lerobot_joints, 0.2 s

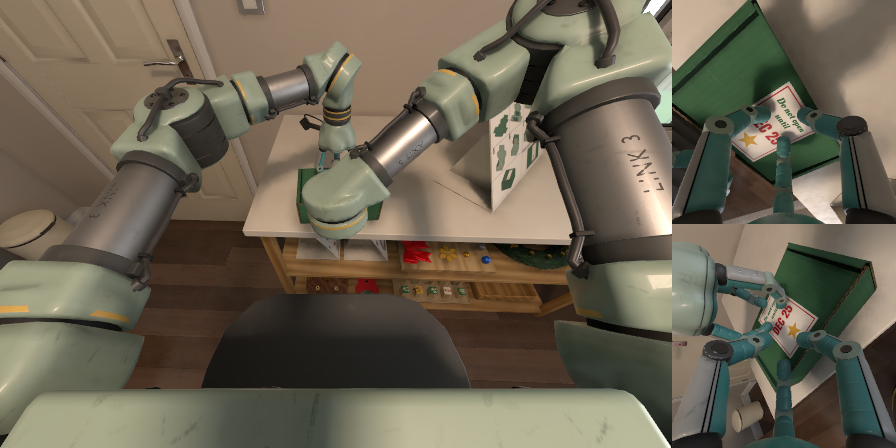R joints 115 5 -117 129 -162 105 100, 490 0 125, 79 0 -62, -62 0 -79, 33, tips 0 -24 147, 21 13 147, -22 12 146. L joints 95 5 -90 63 -123 112 21, 586 -3 95, 2 0 -100, 100 0 2, 37, tips 0 26 147, 23 -12 147, -23 -14 147. Torso joints 278. Base. Head 0 52. Camera 100 0 487, 62 0 -79, 0 -100 0
{"right_j1.pos": 115.4, "right_j2.pos": 4.8, "right_j3.pos": -117.5, "right_j4.pos": 129.3, "right_j5.pos": -161.9, "right_j6.pos": 104.5, "right_j7.pos": 99.8, "right_grip.pos": 23, "right_thumb_x.pos": 0.0, "right_thumb_y.pos": -23.9, "right_thumb_z.pos": 146.7, "right_index_x.pos": 21.2, "right_index_y.pos": 12.6, "right_index_z.pos": 146.6, "right_middle_x.pos": -21.7, "right_middle_y.pos": 12.2, "right_middle_z.pos": 146.5, "left_j1.pos": 95.4, "left_j2.pos": 4.7, "left_j3.pos": -90.1, "left_j4.pos": 62.8, "left_j5.pos": -123.2, "left_j6.pos": 112.2, "left_j7.pos": 21.3, "left_grip.pos": 26, "left_thumb_x.pos": 0.0, "left_thumb_y.pos": 25.8, "left_thumb_z.pos": 146.8, "left_index_x.pos": 23.2, "left_index_y.pos": -12.3, "left_index_z.pos": 147.0, "left_middle_x.pos": -23.1, "left_middle_y.pos": -13.8, "left_middle_z.pos": 147.0, "t1.pos": 278.2, "forward.pos": 0.0, "left.pos": 0.0, "turn_left.pos": 0.0, "pan.pos": -0.1, "tilt.pos": 51.6}

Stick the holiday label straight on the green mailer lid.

{"right_j1.pos": 114.9, "right_j2.pos": 6.3, "right_j3.pos": -118.0, "right_j4.pos": 128.6, "right_j5.pos": -162.5, "right_j6.pos": 102.3, "right_j7.pos": 98.6, "right_grip.pos": 23, "right_thumb_x.pos": 0.0, "right_thumb_y.pos": -23.8, "right_thumb_z.pos": 146.6, "right_index_x.pos": 21.0, "right_index_y.pos": 12.3, "right_index_z.pos": 146.5, "right_middle_x.pos": -21.5, "right_middle_y.pos": 11.9, "right_middle_z.pos": 146.4, "left_j1.pos": 94.9, "left_j2.pos": 4.6, "left_j3.pos": -90.3, "left_j4.pos": 62.1, "left_j5.pos": -123.2, "left_j6.pos": 112.0, "left_j7.pos": 20.8, "left_grip.pos": 31, "left_thumb_x.pos": 0.0, "left_thumb_y.pos": 32.3, "left_thumb_z.pos": 149.1, "left_index_x.pos": 26.3, "left_index_y.pos": -14.4, "left_index_z.pos": 148.4, "left_middle_x.pos": -23.9, "left_middle_y.pos": -14.1, "left_middle_z.pos": 147.2, "t1.pos": 278.0, "forward.pos": 0.1, "left.pos": 0.0, "turn_left.pos": 0.0, "pan.pos": 0.0, "tilt.pos": 51.6}
